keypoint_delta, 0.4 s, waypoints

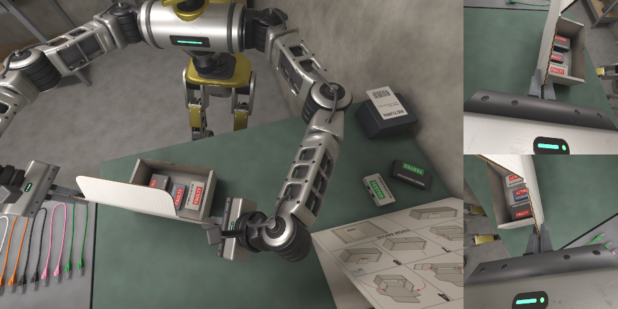R -404 475 104, 54 84 -7, -18 4 -98, 2. L -94 494 47, -73 67 16, 18 -4 98, 2. Base. Camera 641, -7 91 40, 100 8 0

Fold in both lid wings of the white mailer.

R505498516496502478493502488 L502499520493502470500502478 B500500500
